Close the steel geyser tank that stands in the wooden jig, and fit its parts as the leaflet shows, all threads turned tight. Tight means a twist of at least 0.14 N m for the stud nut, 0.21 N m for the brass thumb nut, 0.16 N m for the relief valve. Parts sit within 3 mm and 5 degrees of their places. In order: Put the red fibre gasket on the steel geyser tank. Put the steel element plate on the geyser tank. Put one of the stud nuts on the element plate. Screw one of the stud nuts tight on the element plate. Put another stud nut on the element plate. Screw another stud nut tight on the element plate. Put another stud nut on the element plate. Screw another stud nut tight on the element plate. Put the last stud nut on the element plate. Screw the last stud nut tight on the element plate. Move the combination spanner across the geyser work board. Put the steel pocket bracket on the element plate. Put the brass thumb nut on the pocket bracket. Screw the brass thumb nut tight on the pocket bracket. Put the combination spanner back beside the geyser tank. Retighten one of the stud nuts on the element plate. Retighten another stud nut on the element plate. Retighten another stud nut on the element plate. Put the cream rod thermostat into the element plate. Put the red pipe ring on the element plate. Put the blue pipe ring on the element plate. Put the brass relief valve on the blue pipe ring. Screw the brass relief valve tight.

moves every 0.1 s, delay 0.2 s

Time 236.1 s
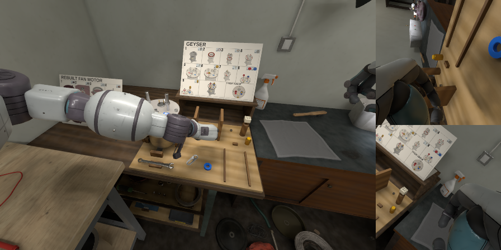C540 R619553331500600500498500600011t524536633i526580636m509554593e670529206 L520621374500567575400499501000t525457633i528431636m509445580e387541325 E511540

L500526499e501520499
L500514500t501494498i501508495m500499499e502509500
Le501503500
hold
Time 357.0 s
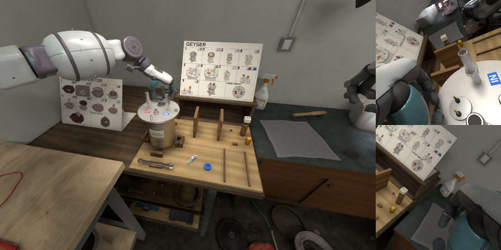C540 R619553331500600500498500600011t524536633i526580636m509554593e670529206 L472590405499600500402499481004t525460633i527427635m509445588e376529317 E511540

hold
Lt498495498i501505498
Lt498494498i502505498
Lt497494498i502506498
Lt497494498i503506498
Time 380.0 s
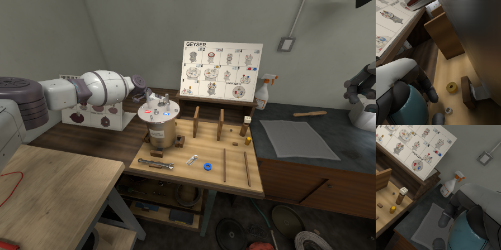C540 R619553331500600500498500600011t524536633i526580636m509554593e670529206 L466634425506600501402506483011t525464634i526420635m508445593e391547327 E511540

L503510498500501502500
hold
L499500500500500500500
hold
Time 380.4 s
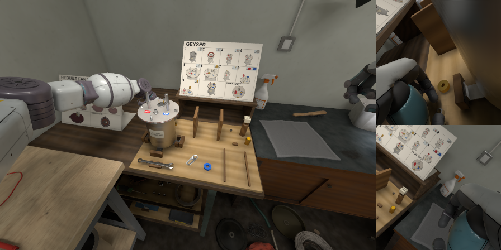C540 R619553331500600500498500600011t524536633i526580636m509554593e670529206 L468639423500600500401500485011t525464634i526420635m508445593e394548329 E511540

hold
hold
L501502500e502497501
L501504499500500501500
L500504499
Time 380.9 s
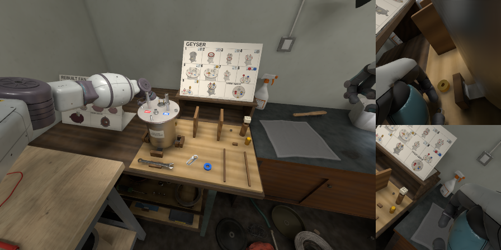C540 R619553331500600500498500600011t524536633i526580636m509554593e670529206 L468639423501600500401501485011t525464634i526420635m508445593e394548329 E511540

L500505499
L500505500
L500505500
L500505500
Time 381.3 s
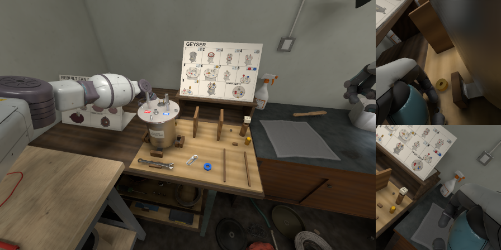C540 R619553331500600500498500600011t524536633i526580636m509554593e670529206 L468641423500600500401500485011t525464634i526420635m508445593e395548329 E511540

L500505500
L500505500
L500500500
Lt499500500
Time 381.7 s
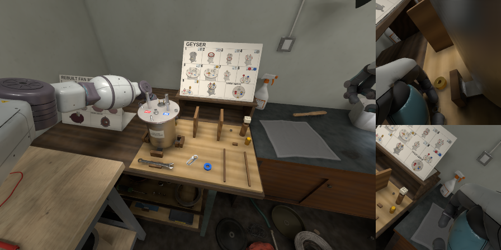C540 R619553331500600500498500600011t524536633i526580636m509554593e670529206 L468642423500600500401500485011t525464634i526420635m508445593e395549329 E511540

hold
hold
hold
Li499500501
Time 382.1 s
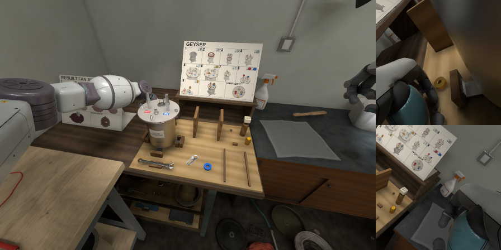C540 R619553331500600500498500600011t524536633i526580636m509554593e670529206 L468642423500600500401500485011t524464634i526420635m508445593e395549329 E511540

Lt500498500i500502501
Lt500495499i500505500
Lt500496500
Lt500497500i501505500
Lt500498500i500505500
Lt500497500i500505500
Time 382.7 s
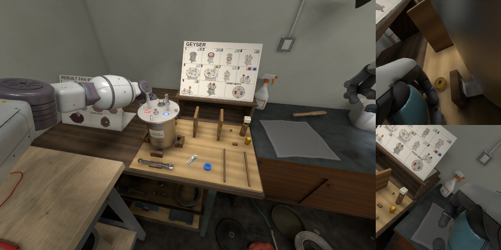C540 R619553331500600500498500600011t524536633i526580636m509554593e670529206 L468642423500600500401500485005t524460633i526424635m508445593e395549329 E511540

Lt500497500i500505500
Lt500500499i500501499
Lt501498498i501502498m500500498
Lt501495497i501505497m501501496
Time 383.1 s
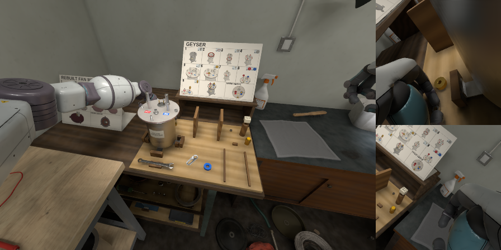C540 R619553331500600500498500600011t524536633i526580636m509554593e670529206 L468642423500600500401500485001t524458634i527428636m508445593e395549329 E511540

Lt501494497
L500501500t501494498i501506498m500500496
Lm500500496
L500502500t501494498m500500496
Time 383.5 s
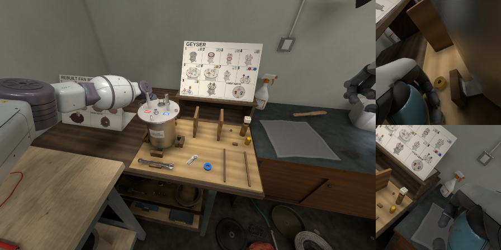C540 R619553331500600500498500600011t524536633i526580636m509554593e670529206 L468642423500600500401500485000t524458632i527429635m509446589e395549329 E511540

Lm500500496
hold
Lm500500496
hold
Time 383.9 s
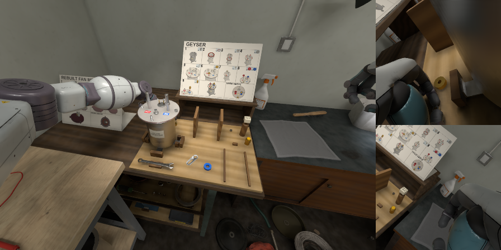C540 R619553331500600500498500600011t524536633i526580636m509554593e670529206 L468642423500600500401500485000t524458632i527429635m509446584e395550329 E511540

Lm500499497
hold
hold
L500487500
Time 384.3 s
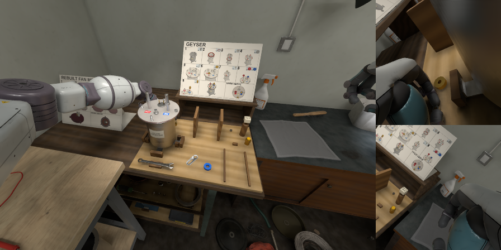C540 R619553331500600500498500600011t524536633i526580636m509554593e670529206 L468642423500600500401500485000t524458632i527429635m509445580e395550329 E511540

L500472500
L500456500e492477498
L499450499t501493498i501507497m500499499e492472497
L500445499e493470497
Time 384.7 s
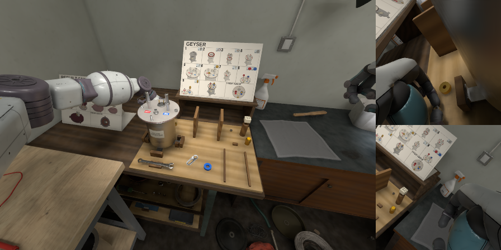C540 R619553331500600500498500600011t524536633i526580636m509554593e670529206 L468635423500600500401500485000t524457632i527429635m509445580e394547328 E511540

L500444499e494471496
L500444500e496474497
L500443501e498474497
L500445499e499474497
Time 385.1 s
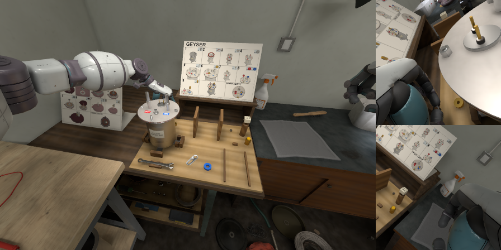C540 R619553331500600500498500600011t524536633i526580636m509554593e670529206 L468608423500600501401500485000t524457633i527429636m509444579e390532326 E511540

L500442500e500473497
L500444499e501475496
L500443500e503476497
L500444500e506477499
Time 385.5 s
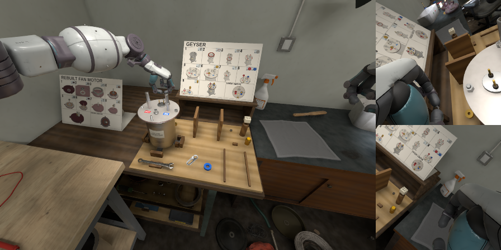C540 R619554331500600500498500600011t524536633i526580636m509554593e670529206 L468585423500600500401500485000t524457633i527429636m509444579e389521325 E511540

L500443500e507475498
L500443500e508476498
L499444497e507476497
L495449490e500478494
